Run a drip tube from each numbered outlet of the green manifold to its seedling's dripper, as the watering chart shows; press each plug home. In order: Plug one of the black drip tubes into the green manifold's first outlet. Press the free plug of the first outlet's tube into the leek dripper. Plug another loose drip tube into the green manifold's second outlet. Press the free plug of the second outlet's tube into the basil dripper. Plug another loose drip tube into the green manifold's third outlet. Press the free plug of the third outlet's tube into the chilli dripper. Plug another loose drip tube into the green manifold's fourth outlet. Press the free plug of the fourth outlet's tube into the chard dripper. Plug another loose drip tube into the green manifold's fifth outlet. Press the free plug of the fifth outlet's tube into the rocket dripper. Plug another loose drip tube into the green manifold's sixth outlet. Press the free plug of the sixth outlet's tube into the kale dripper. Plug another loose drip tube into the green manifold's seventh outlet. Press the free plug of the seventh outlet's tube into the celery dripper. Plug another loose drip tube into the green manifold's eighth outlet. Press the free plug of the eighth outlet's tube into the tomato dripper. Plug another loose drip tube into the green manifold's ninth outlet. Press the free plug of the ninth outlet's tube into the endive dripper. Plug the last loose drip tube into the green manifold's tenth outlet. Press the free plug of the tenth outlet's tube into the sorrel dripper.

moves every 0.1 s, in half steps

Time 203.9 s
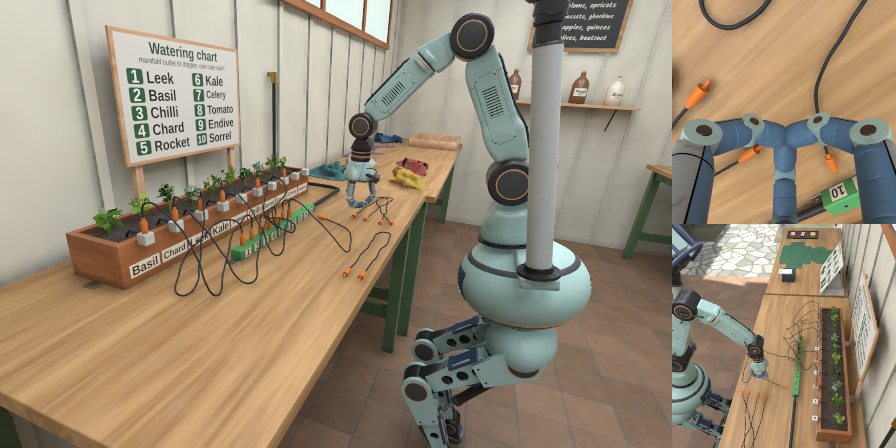C520 R522583525500600500400500503000t500494633i507505633m494505634e585462505

R495494503501500502500t500500498i499499498m502499497
R488486505503500505500t500492500i505503500m495503499
R470478511506502508500t500484501i511506500m488507499
R449472522511506513500t500484500i512507500m487507500
R425486535513508514500
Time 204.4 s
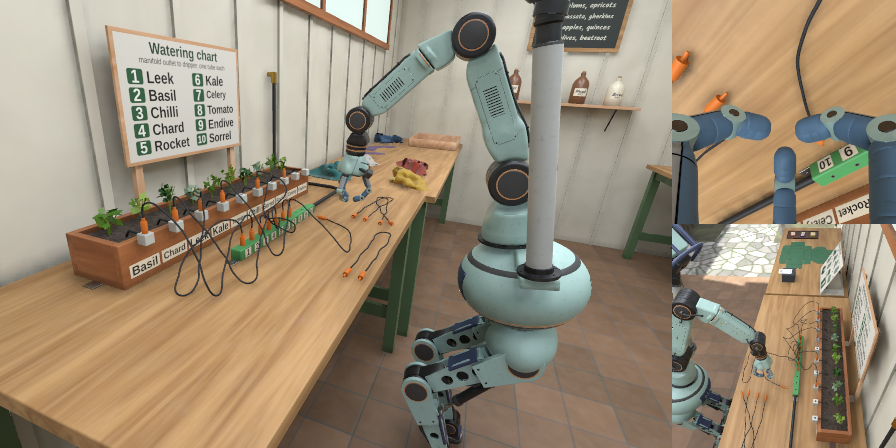C520 R514578529492599507400492505025t500478633i517510632m483511632e585462505

R409510543512508511500t500496499
R412536539509508506500i502501501
R432556530506506501500t500501500
R460558519502504499500i500499500m500499500
R483544508500502498500
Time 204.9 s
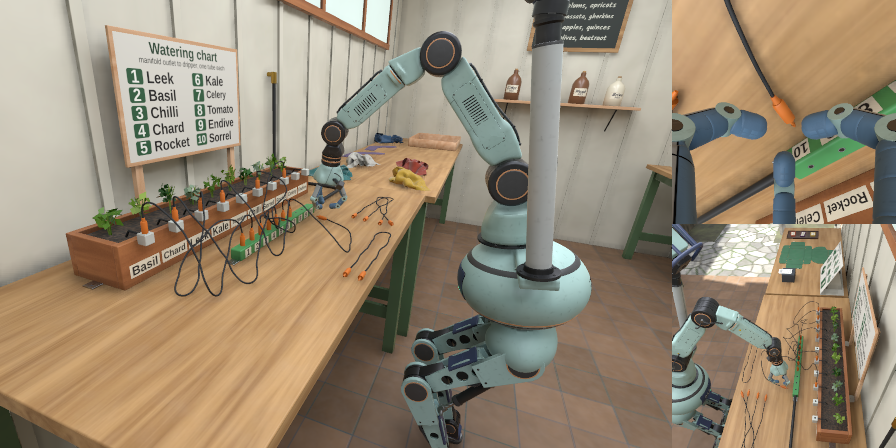C520 R496589537492599512401490510030t500477632i520512633m480512633e569472510

R495524503500500498500
hold
R500502500
hold
hold
R503512503
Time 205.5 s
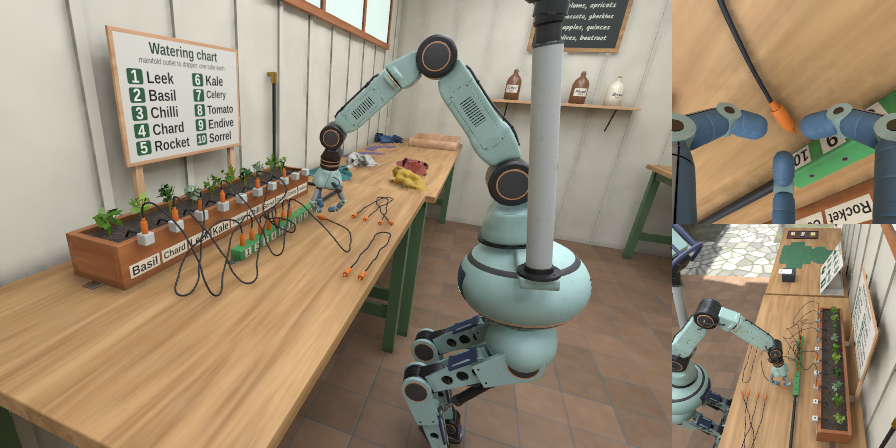C520 R496592537492599512401491510029t500477632i520511632m480511633e566474510

R507528506
R507540506500502500500
R503544505
R501534504
hold
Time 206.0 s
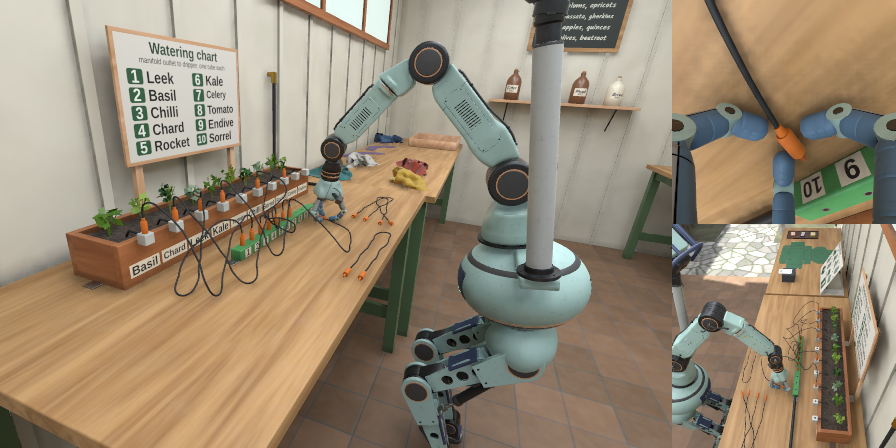C520 R497601539492599513401491511029t500478631i519511632m480511633e563478512

Ri500500501
Rt500499502
Rm501500500
Rt500503501i496498500m504498500
hold
Rt500503501i496498500m504498500
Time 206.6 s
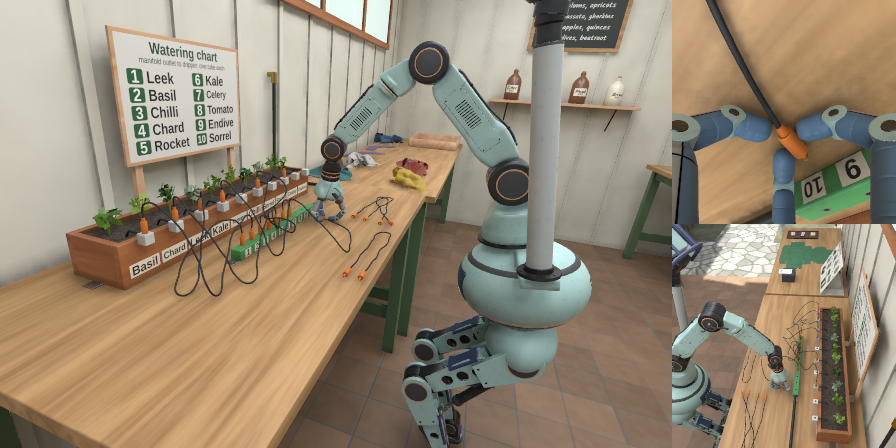C520 R497601539492599512401491511022t500481631i516509632m483510633e563478512

Rt500503501i496498500m504498500
Rm504498500
Rt500502501i496498500m504497500
Rt500503501i501500500m500500499
Rt500503501m499501499
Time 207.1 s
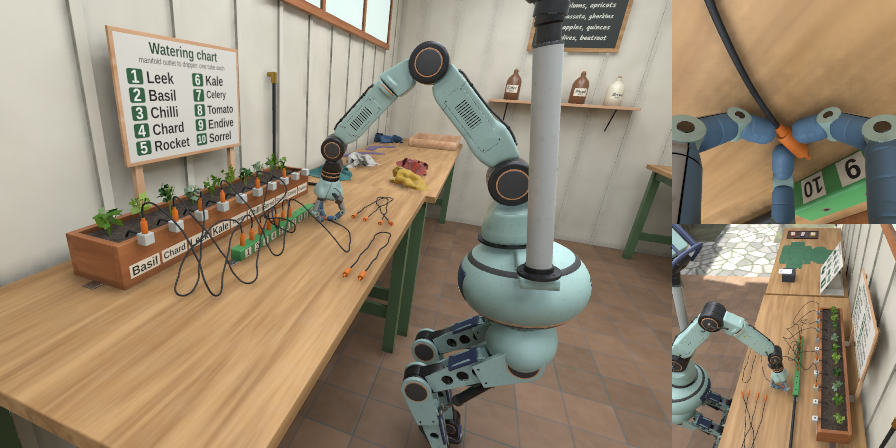C520 R497601539492599513401491511016t500485632i514508632m485508633e563478512

Rt500500499i497498499m505498498
Rt500503498i492495496m510495495
Rt500506496i487493492m514493492
Rt500507496i487493492m513494492
Rt500506496i487493492
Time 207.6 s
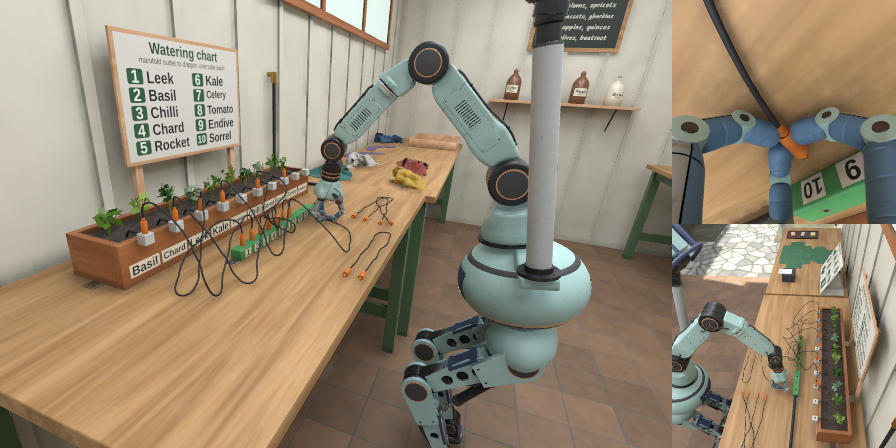C520 R497601539492599513401491511009t500488630i513507631m489502631e562478512

Rt500505497
R500502500t500505497i487493492m512497493
hold
Rt500506497
R500494500500502502500
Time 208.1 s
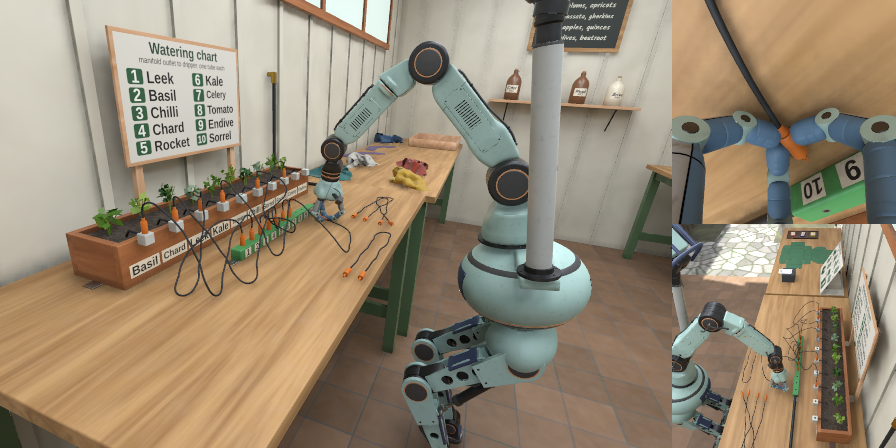C520 R497601539492599512401491511007t500489630i512507631m490500631e562478512

R500480500499504504500i487492492
R500454502499512506500t500504498i488492493m510500494
R499426504495518511500t500503499i490493495m509501496
R498404508490528516500
R497388514485536519500
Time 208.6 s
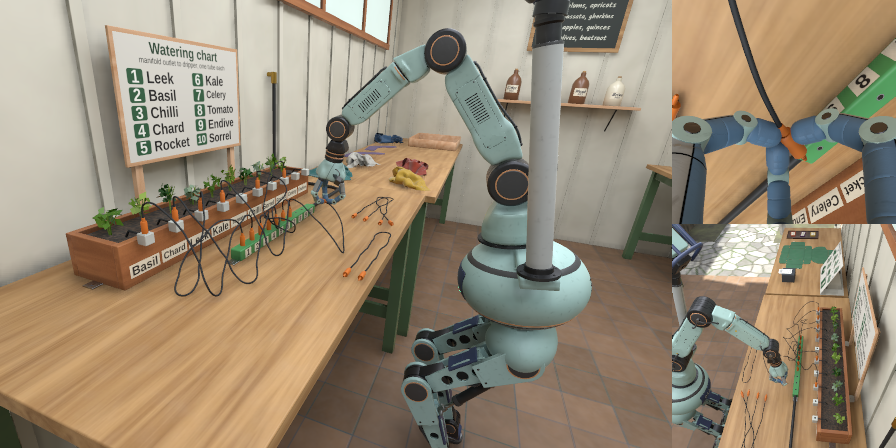C520 R497583540484598509406482529008t500489631i512508633m490500631e572471510

R491380520479544519500t500505497i488492493m510500494
R486382530472552522500t500506497i487492492m511499493
R480394538464558522500t500507496i486491490m513499492
R476408546457558522500i485490489m513498491
R473426551452556519500m514498491
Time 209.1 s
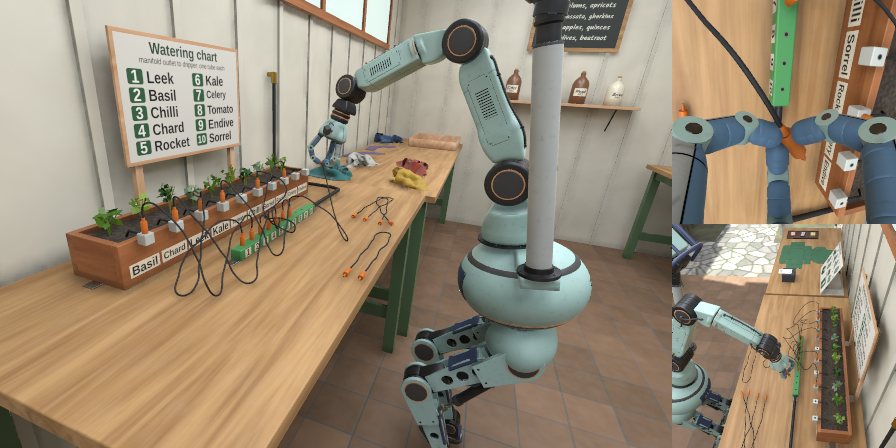C520 R491554549465593491437483576007t500490631i511508633m490500632e583464511

R469442556448554518500
R468458560444550519500
R468470560442544518500
R465480563437542519500
R465490563435538521500
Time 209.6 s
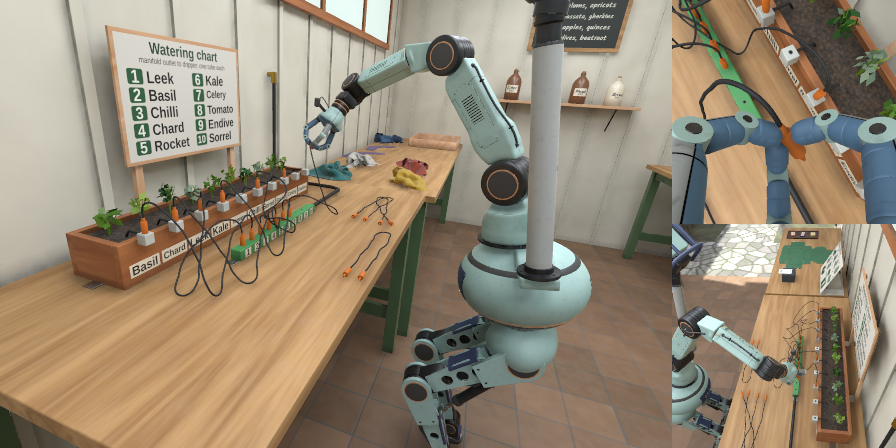C520 R482543564442573465475525594006t500490631i511508633m491499631e579471525

R465500565432532522500
R463508565432528524500
R460524562432524526500
R458540560429520527500
R460560552436514523500
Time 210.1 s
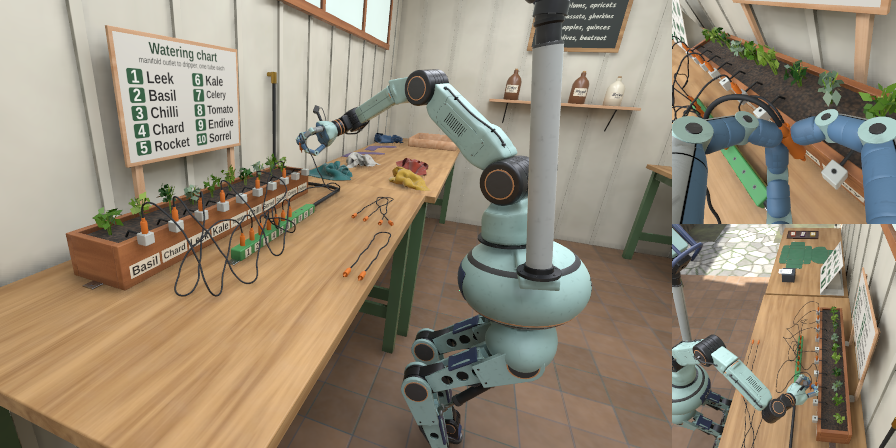C520 R471546580421529447483574565006t500490631i511508633m491499631e571492547

R465578539450510518500
R475574518468506511500
R486556505482502506500
R494530500i487491492m512500493
R498514500t500504497i489492493m510501494
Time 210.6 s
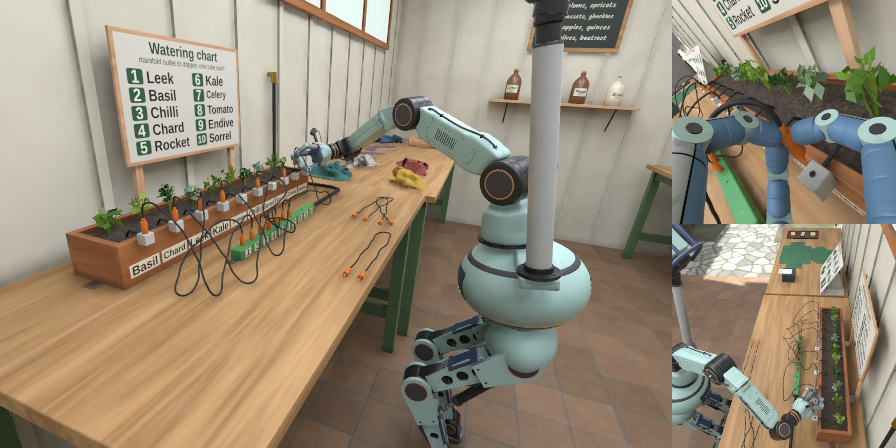C520 R466559584417512445479585549006t500490631i511508633m491499632e565512557

hold
hold
hold
hold
hold
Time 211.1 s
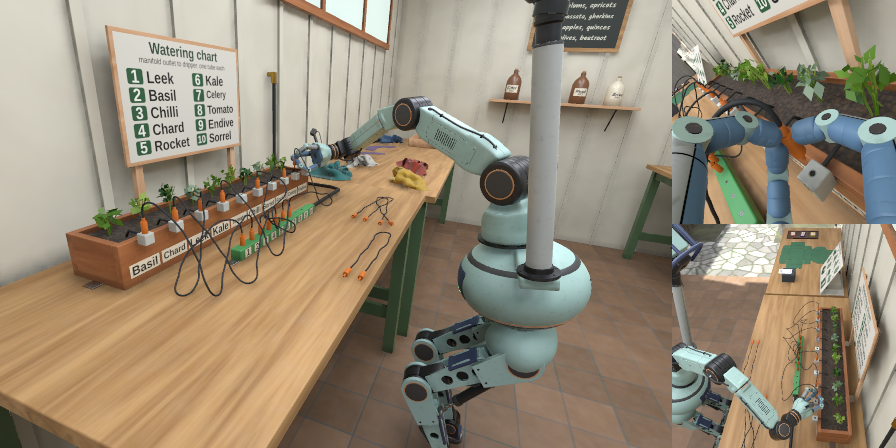C520 R466560584417512445479585549007t500490631i512508633m490499632e565512557

R501504502499500498500
R503510505500500494500
R505512505500500494500
R505512505500500494500
R501512502
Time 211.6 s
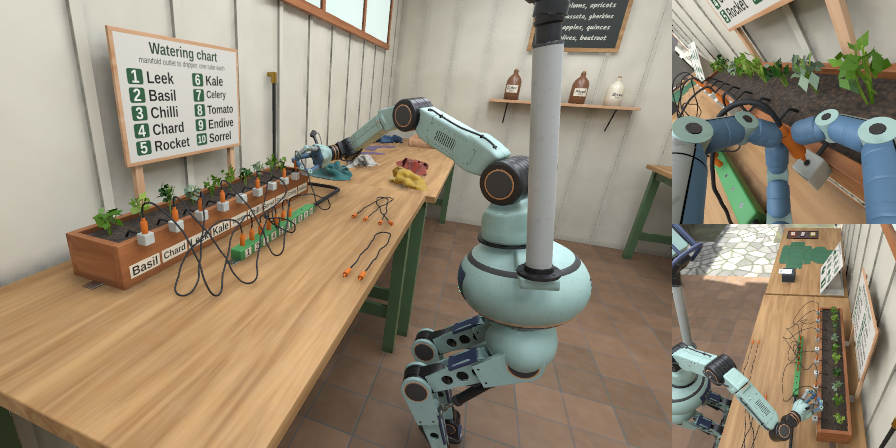C520 R467562585418515445483586549007t500490631i512508633m490499632e565512557

R498512500
R497510495
R497508495
R499508498
R500512500
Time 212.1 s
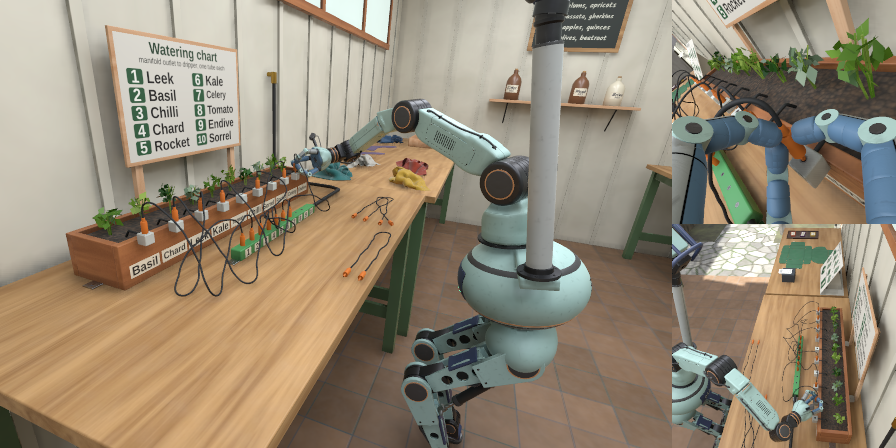C520 R467565584418515445483586549007t500490631i512508633m490499632e564514557

R502518500
R500524500t500505497i488492492m511500494
R500528502t500507496i486491491m512500493
R500530502i485492490m513500492
R500526502t500510494i484492489m513501491
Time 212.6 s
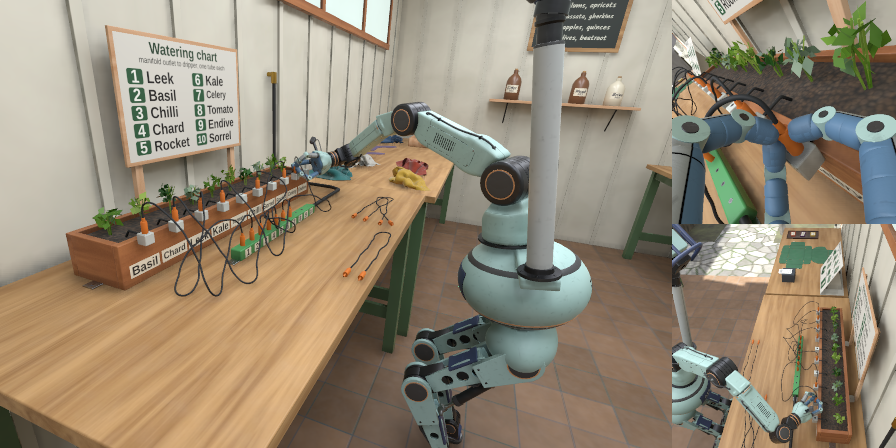C520 R467568584418515445483585549008t500487632i512505633m491496631e564516558

Rm513501491
hold
hold
R498512500t500509495i486494491m509499492
R500506500t500504497i492498495m502503496
R500502500t500497500i500502499m494507500
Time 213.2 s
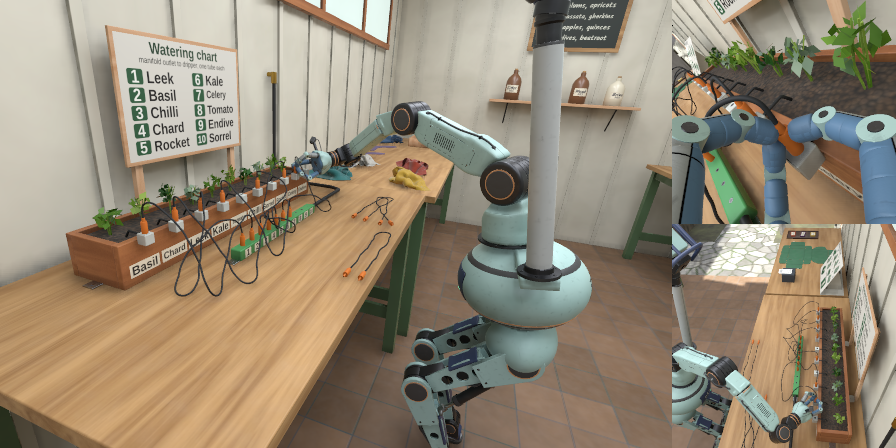C520 R467568584418515445483586549009t500487632i512505633m490497631e564516558

R502500500t500495501i503504500m492508501
R503496505t500495501i503504500m492509502
R508490510t500496501i503503500m497509502
R517484515t500499500i501501500m500506501
R526476519500502500500m501503500
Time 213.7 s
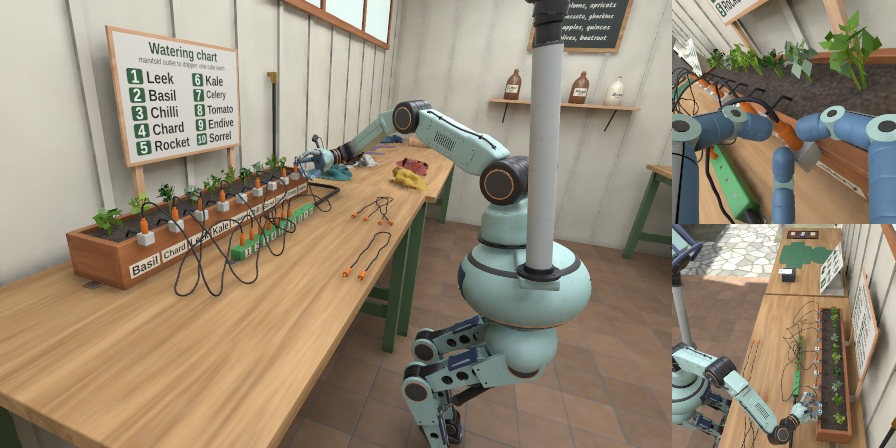C520 R470566587418516445484586549021t500481633i516509633m484509633e565514559

R541468527507504498500m501500500
R556460533516506494500
R567444538535506492500
R567430536555502493500
R556432508566492490500
